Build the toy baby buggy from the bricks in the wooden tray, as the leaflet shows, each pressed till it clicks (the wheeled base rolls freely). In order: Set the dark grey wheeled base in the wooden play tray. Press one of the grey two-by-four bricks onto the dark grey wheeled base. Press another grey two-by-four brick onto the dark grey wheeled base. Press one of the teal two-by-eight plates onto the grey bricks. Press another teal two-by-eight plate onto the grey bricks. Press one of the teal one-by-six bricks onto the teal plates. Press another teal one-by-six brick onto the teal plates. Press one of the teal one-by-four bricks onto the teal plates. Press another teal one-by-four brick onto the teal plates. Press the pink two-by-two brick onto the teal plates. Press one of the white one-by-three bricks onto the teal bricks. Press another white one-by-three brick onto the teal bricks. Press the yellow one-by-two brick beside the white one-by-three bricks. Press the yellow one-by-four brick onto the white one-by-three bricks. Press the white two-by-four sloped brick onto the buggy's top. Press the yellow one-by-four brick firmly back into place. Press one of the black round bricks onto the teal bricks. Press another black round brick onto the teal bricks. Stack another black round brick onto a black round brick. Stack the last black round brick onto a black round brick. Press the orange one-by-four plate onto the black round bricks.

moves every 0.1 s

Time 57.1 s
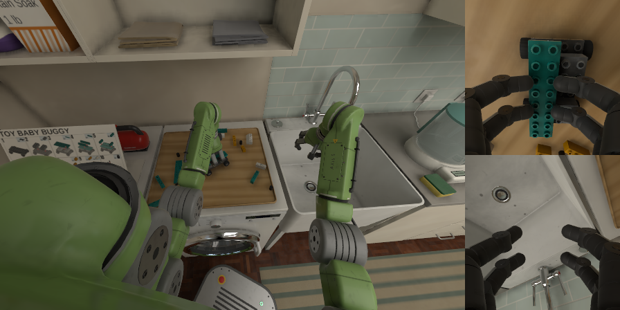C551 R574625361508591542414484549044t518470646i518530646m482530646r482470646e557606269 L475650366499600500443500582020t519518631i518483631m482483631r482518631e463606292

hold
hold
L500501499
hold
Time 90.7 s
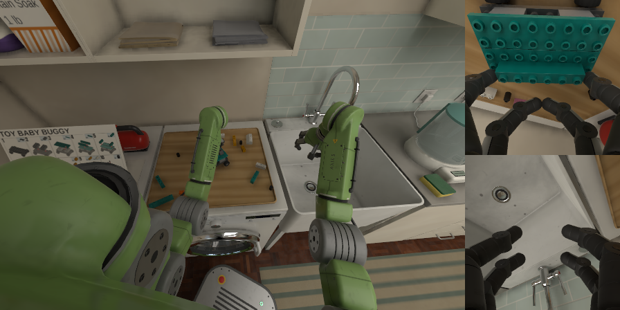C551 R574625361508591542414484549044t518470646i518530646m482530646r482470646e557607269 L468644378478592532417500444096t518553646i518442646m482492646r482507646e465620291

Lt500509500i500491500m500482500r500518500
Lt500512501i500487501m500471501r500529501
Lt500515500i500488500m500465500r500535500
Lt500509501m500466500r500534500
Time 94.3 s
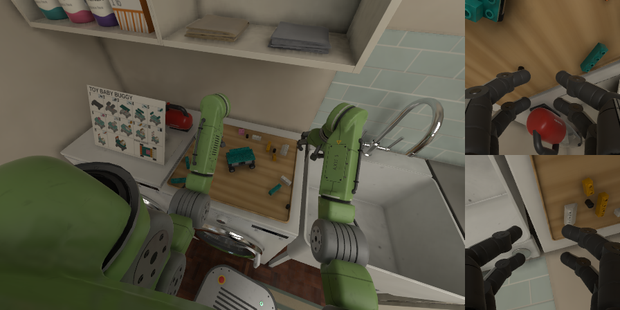C551 R578626359508591541414485549044t518470646i518530646m482530646r482470646e562607263 L472634377478592532417500444028t518522646i518478647m482478646r482522647e471614290

B511480546
B507485531
B503492515
hold
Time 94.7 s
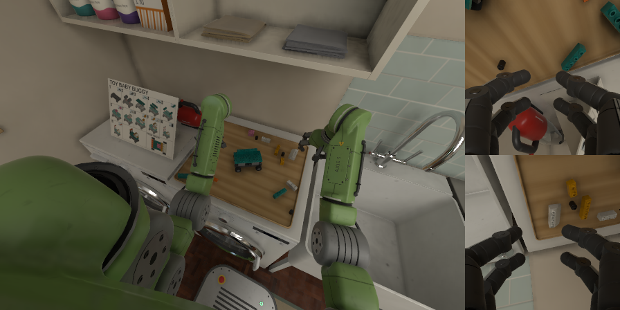C551 R578625359508590542414484549044t518470646i518530646m482530646r482470646e562608266 L472632377478592533417500444028t518522646i518478647m482478646r482522647e471614291

hold
hold
hold
hold
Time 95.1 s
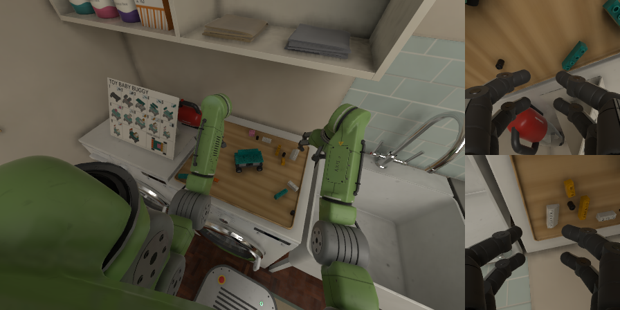C551 R579625359508591542414485549044t518470646i518530646m482530646r482470646e564608265 L473633376478592532417500444028t518522646i518478647m482478646r482522647e473614290

hold
hold
hold
hold
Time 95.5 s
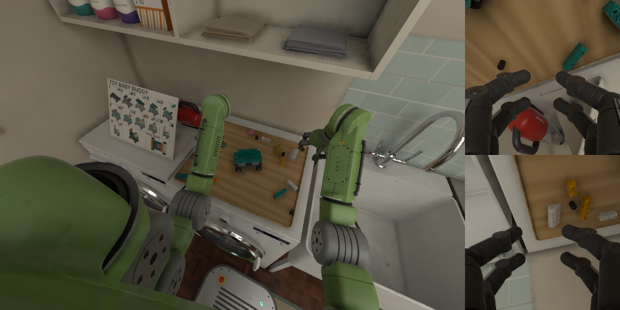C551 R579625359508591542414484549044t518470646i518530646m482530646r482470646e563608266 L473633376478592532417500444028t518522646i518478647m482478646r482522647e472614290

hold
L496504499499493496500
R501500497 L490508498498485492500
L483514493496476488500
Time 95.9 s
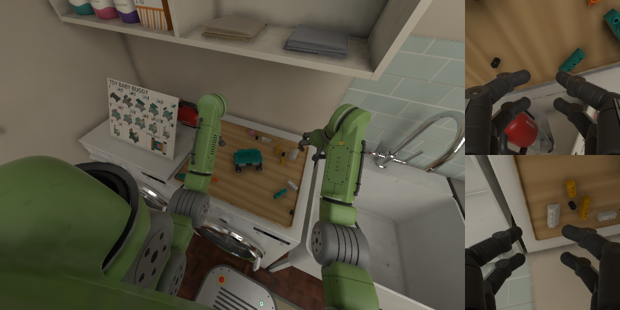C551 R579625359508591542414484549044t518470646i518530646m482530646r482470646e563608265 L470635376481594527426505432028t518522646i518478647m482478646r482522647e471614291

L477519487495470485500
L472522475493465484500
L471522464491464485500
L473520456491467488500
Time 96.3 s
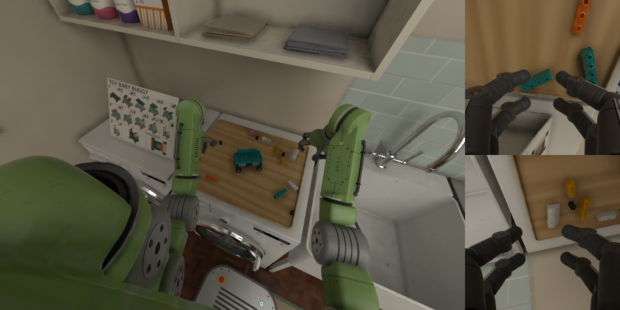C551 R579625359508591542414485549044t518470646i518530646m482530646r482470646e563608265 L459644365493599510469508405028t518522646i518478647m482478646r482522647e465616288

L476517455492471491500
L483512461493478494500
L489509471494486496500
L495505484496493498500
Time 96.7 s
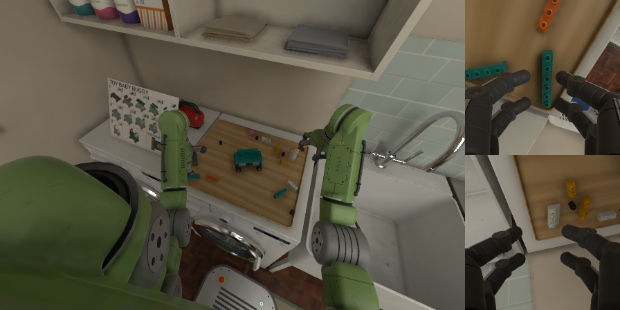C551 R579625359508591542414484549044t518470646i518530646m482530646r482470646e563608266 L452649351501600501497501400028t518522646i518478647m482478646r482522647e461615278

Le497487499
Le497489502
L501500498500500501500
hold
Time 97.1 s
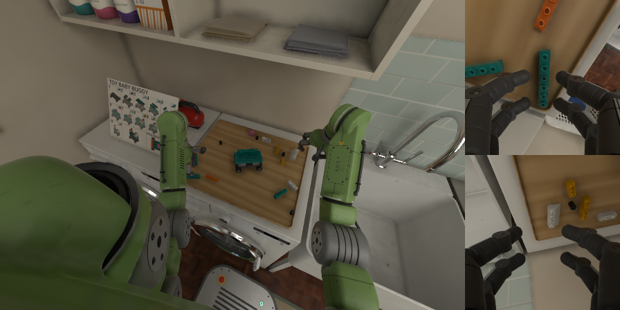C551 R579625359508591542414485549044t518470646i518530646m482530646r482470646e563608265 L452649350500600500498500400028t518522646i518478647m482478646r482522647e461614277

hold
hold
hold
R501501499 L501501498
L501502498
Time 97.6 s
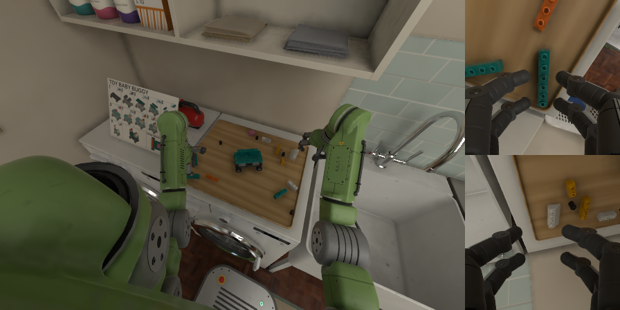C551 R579625359508591542414485549044t518470646i518530646m482530646r482470646e563608265 L452649350500600500498500400028t518522646i518478647m482478646r482522647e461614277

hold
hold
hold
L502508497
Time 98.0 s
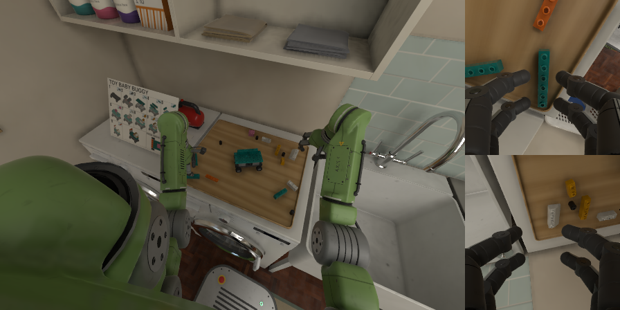C551 R579625359508591542414484549044t518470646i518530646m482530646r482470646e563608266 L452650350500600500498500400028t518522646i518478647m482478646r482522647e461615277

L502516497e497510503
L501520498e497509501
L501520498e497509501
L501516498
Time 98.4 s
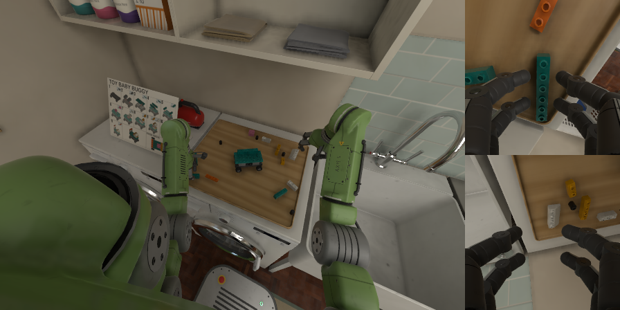C551 R579625359508591542414484549044t518470646i518530646m482530646r482470646e563608266 L452658350500600500498500400028t518522646i518478647m482478646r482522647e461618275

L501510498
L501505498501501500500
hold
L501500498500500500500
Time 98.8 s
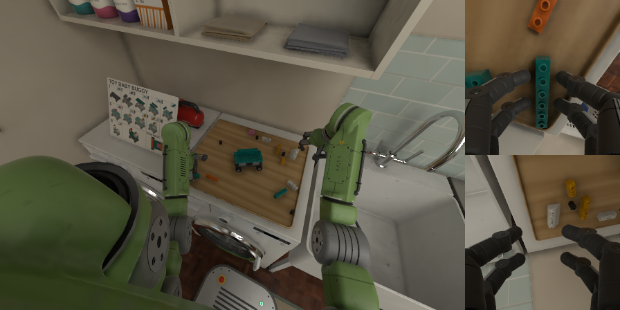C551 R579625359508591542414484549044t518470646i518530646m482530646r482470646e563608266 L452659350500600501498501400028t518522646i518478647m482478646r482522647e461620274

Lt500498500i500503500m500502500r500497500
Lt500496500i500505500m500505500r500495500
Lt500496500i500505500
Lt500496500i500505500m500505500r500495500
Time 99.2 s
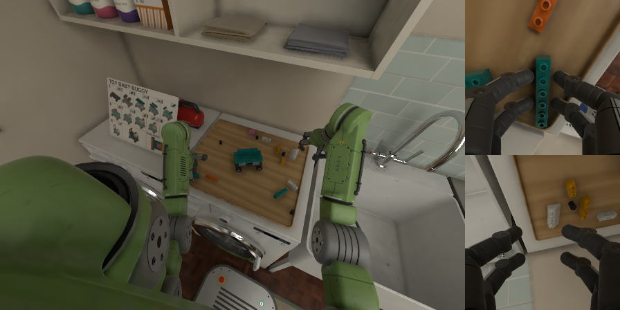C551 R579625359508591542414485549044t518470646i518530646m482530646r482470646e563608266 L452659350500600500498500400020t518518646i518483647m482482646r482518647e461619275

Lt500496500i500505500m500505500r500495500
Lt500496500i500505500m500505500r500495500
Lt500496500i500506500m500505500r500495500
Lt500499500i500502499m500501499r500499499
Lt500489495i500517491m500517492r500483492
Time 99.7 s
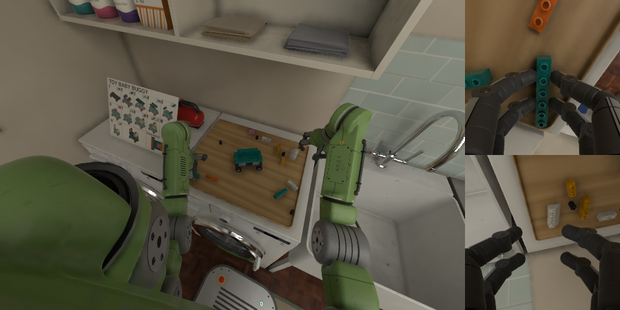C551 R579625359508591542414484549044t518470646i518530646m482530646r482470646e563608266 L452659350500600500498500400013t518515647i518486648m482485647r482514647e461619275

Lt500479489i500532481m500531482r500468482
Lt500471483i500540473m500539474r500460473
Lt500472484i500539474m500538475r500461474
hold
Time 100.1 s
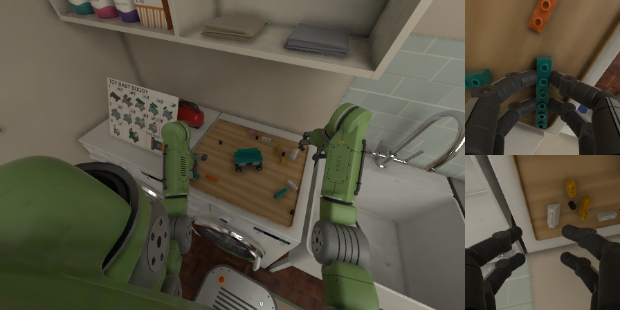C551 R579625359508591542414485549044t518470646i518530646m482530646r482470646e563608266 L452659350500600500498500400009t518513645i518488646m482487645r482512646e461619275

Lt500474485r500462475
hold
L501499498
L503489500
Re494498506 L508479502e498482511
L522472510500499500500
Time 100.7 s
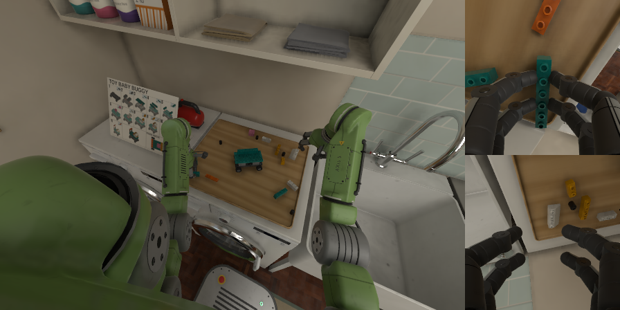C551 R579625359508591542414485549044t518470646i518530646m482530646r482470646e564608266 L453656351500600500498500400009t518513645i518488646m482487645r482512646e461617276

L536473517500498500500
L546477524500498500500
L551482526500498500500
L554484525500497499500
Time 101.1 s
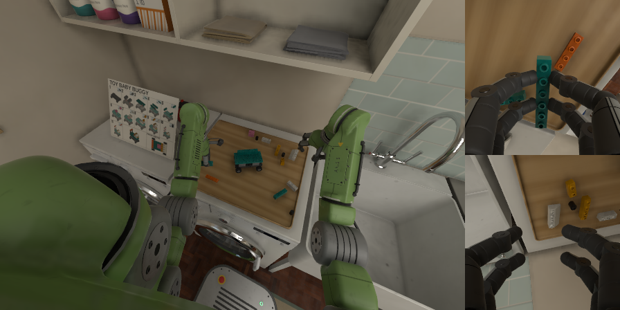C551 R579626359508591542414485549044t518470646i518530646m482530646r482470646e563609266 L470647360500600500501500400009t518513645i518488646m482487645r482512646e466610286

L556483522500497499500
L556481516500497499500
L557481509501497499500
L558480501501496499500
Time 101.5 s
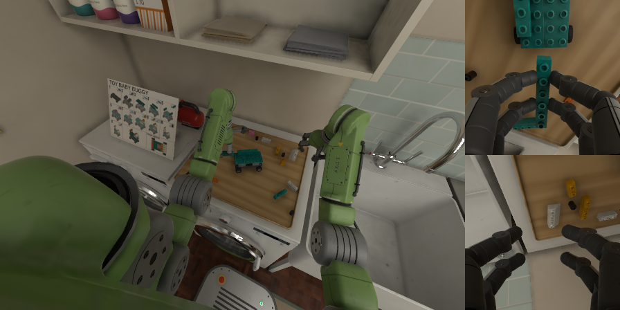C551 R579626359508591542414485549044t518470646i518530646m482530646r482470646e563609265 L494639368500600499505499400009t518513645i518488646m482487645r482512646e476604297

L558480493500496499500
L555483488500496499500
L549489487500497499500
L534504491500498499500
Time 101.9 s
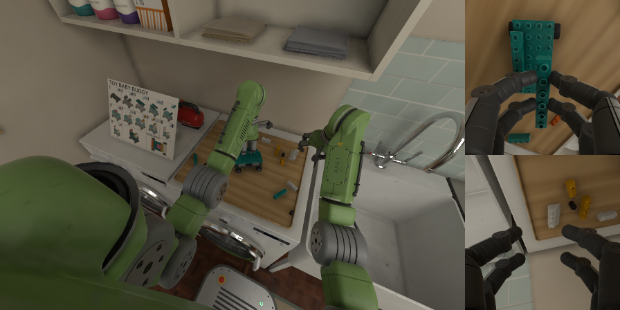C551 R579626359508591542414485549044t518470646i518530646m482530646r482470646e563609266 L516632364501600499511499401009t518513645i518488646m482487645r482512646e485597299

L517518495
L505521497
L500515498
hold
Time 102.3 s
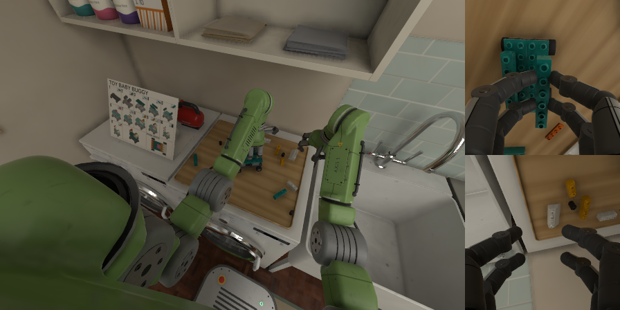C551 R579626359508591542414485549044t518470646i518530646m482530646r482470646e563609265 L520639363501600499511498401009t518513645i518488646m482487645r482512646e487603299

hold
hold
L500507499
L500513499501500501500e494509503
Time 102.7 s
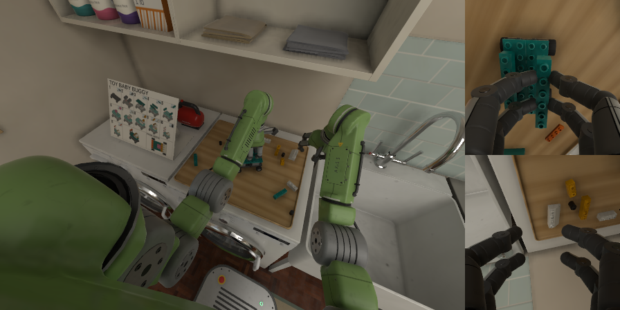C551 R579626359508591542414484549044t518470646i518530646m482530646r482470646e563609266 L520640363501600499511499401009t518513645i518488646m482487645r482512646e487604299

L500514499e494507501
L501511499e494505501
L500508498e494506502
L500506498e494506503
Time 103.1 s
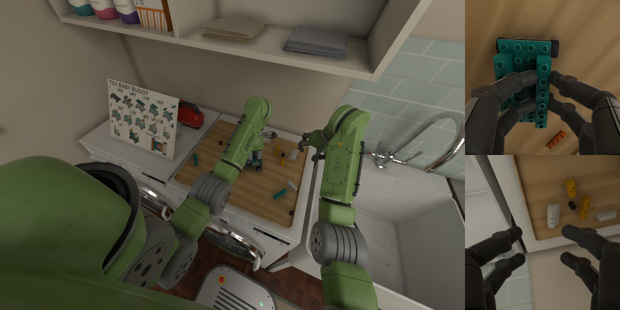C551 R579626359508591542414485549044t518470646i518530646m482530646r482470646e563609266 L520645363501600499511499401009t518513645i518488646m482487645r482512646e487607298

Re494496507 Le495505504
L501501499
hold
hold
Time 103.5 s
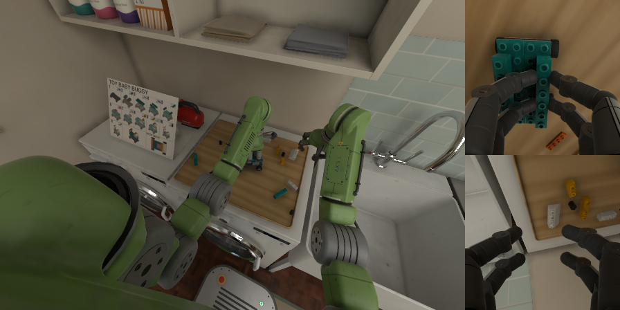C551 R579625359508591542414484549044t518470646i518530646m482530646r482470646e563609266 L520645364501600500511500401009t518513645i518488646m482487645r482512646e487607298

hold
L500504499
L500507499
L500509498
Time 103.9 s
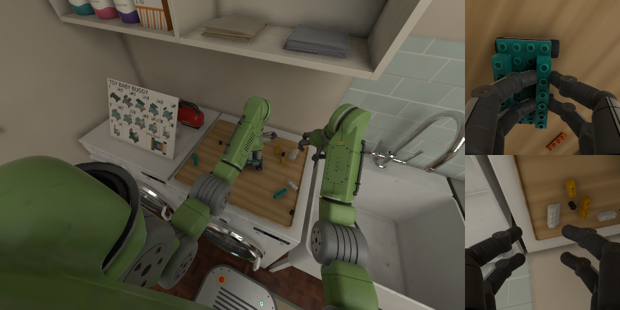C551 R579625359508591542414484549044t518470646i518530646m482530646r482470646e563609266 L520645364501600500511500401009t518513645i518488646m482487645r482512645e487607299

L500511499
L500514499
L500515499
hold
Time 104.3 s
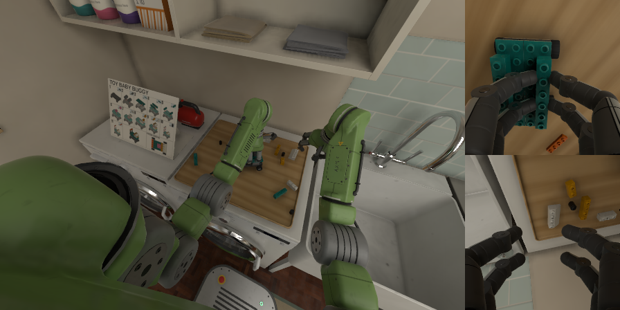C551 R579625359508590542414484549044t518470646i518530646m482530646r482470646e563609267 L521646365501600501511500401009t518513645i518488645m482488645r482512645e487609300

hold
hold
L499510499
L499506498
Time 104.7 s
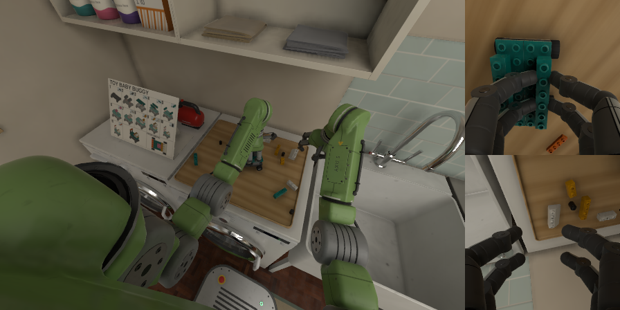C551 R579625360508590542414484549044t518470646i518530646m482530646r482470646e563609267 L521646365501600500511500401009t518513645i518488645m482488645r482512645e487609300

L499503498
L500501499t500480490i500531483m500530484r500470484
L500500498t500493497i500511496m500511496r500489496
Lt500501500i500499500m500499500r500499500
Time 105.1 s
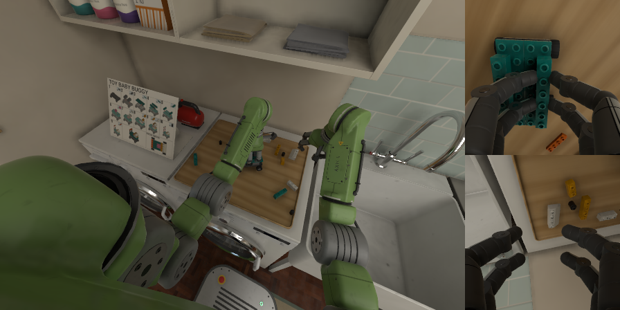C551 R579625359508591542414485549044t518470646i518530646m482530646r482470646e563608266 L520646364501600500511499401010t518513645i518488646m482487645r482513646e487608298

Lt500501500r500501500
Lt500501500i500499500m500499500
Lt500502500i500499500m500499500r500501500
Lt500503500i500498500m500498500r500502500
Li500498499m500498499r500503499
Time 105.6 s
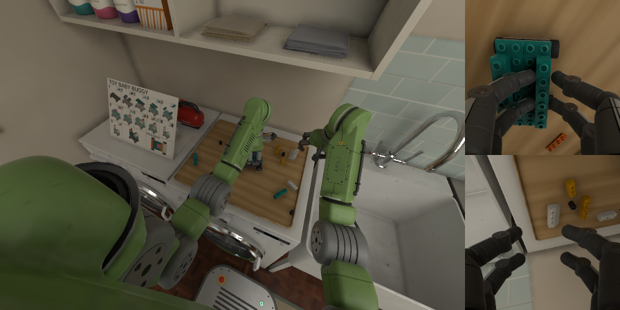C551 R579625359508591542414485549044t518470646i518530646m482530646r482470646e563609266 L520646363501600500511499401018t518518646i518484646m482484646r482516646e487608298

L501500499t500500499r500502499
Lt500501500i500497500m500498500r500503500
R500501497t500502500i500498500m500498500r500502500 L501498499i500496501m500497501r500503501
R495505492499503500500t500504500i500496500m500496500r500504500 L500490499t500502501
R487510484498507499500t500504500i500496500m500496500r500504500 L499480499t500500501i500501501m500500501r500499501
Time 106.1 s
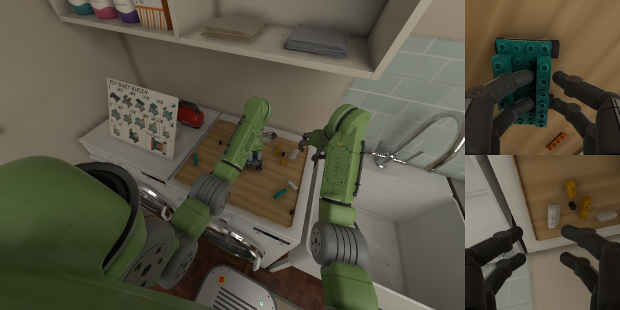C551 R578626358508591541415485551041t518472646i518528646m482528646r482472646e562609265 L520644363501600500511499401022t518519646i518481646m482481646r482519646e487607298

R478517475496512498500t500504500i500496500m500496500r500504500e486505498 L489474502500498500500t500497501i500504501m500503501r500496501e490477505
R472521469495516497500t500504500i500496500m500496500r500504500 L476474506500495500500i500505500
R469526465495518496500t500502500 L462487512500492501500t500496500i500506500m500504500r500495500
R468531463495518496500t500511497i500484495m500484495r500516495 L452504515500491501500t500495500i500506500m500505500r500494500
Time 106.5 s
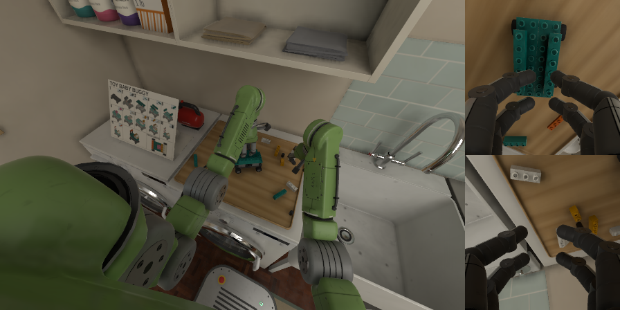C551 R567635346520592533427491568031t518476646i518524646m482524646r482476646e554617257 L511637367501600500518500402015t518516647i518485647m482484647r482515647e483600300

R470531466496518496500t500501500i500498500m500498500r500502500 L449514517500490501500t500495500i500505500m500505500r500494500
R472531468496516496500t500509497i500488496m500488496r500512496 L450517517501490501500t500495500i500506500m500505500r500494500
R478526474497513497500t500496502i500506503m500506503r500494503 L453520515501489501500t500495500i500506500m500505500r500494500
R485518481498509498500 L458523513501490501500t500495500i500506500m500505500r500494500
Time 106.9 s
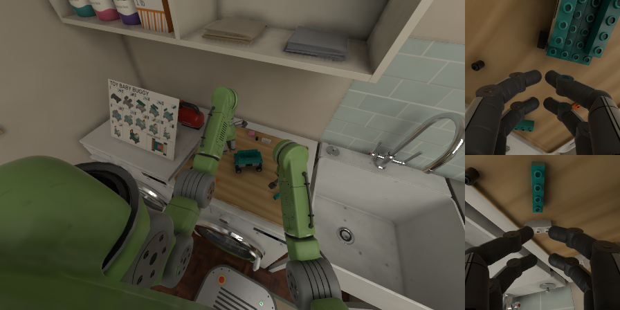C551 R556647333531592523444499583015t518483645i518514644m482514644r482486644e548623248 L490643374500600500532500405002t518509647i518492647m482489647r482508647e475606302

R493510490499505499500 L471523508t500495500m500505500
L485521504500498500500t500499500i500503499m500501500r500498499
R501501498 L495513500t500496498i500508497m500506498r500493497
R501501498500500500500 Lt500495498m500507497
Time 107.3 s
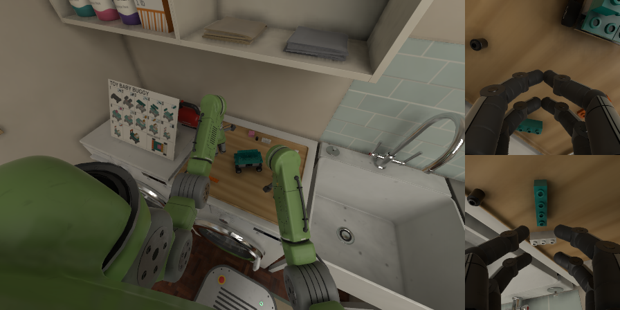C551 R554649331533592520448500585027t518478647i518521647m482521647r482479647e547624246 L482652377500600500537500407000t518507647i518494647m482492647r482505647e472611303

hold
Li500507497
R501500499 L500500498
hold
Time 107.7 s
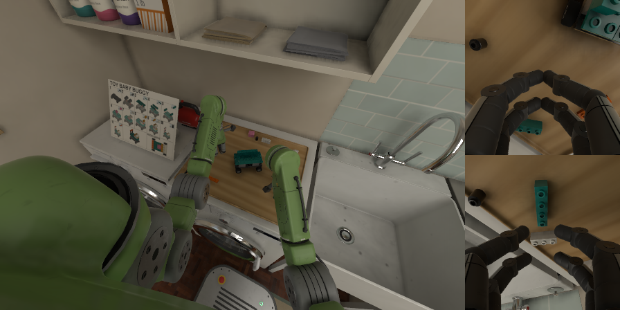C551 R554649331533592520448500585027t518478647i518521647m482521647r482479647e547624247 L481652377500600500537500407000t518507647i518494647m482493647r482505647e471612303

R502501499 L500500499
R502502499 Lt500496498i500506497m500505498
hold
Lt500497498
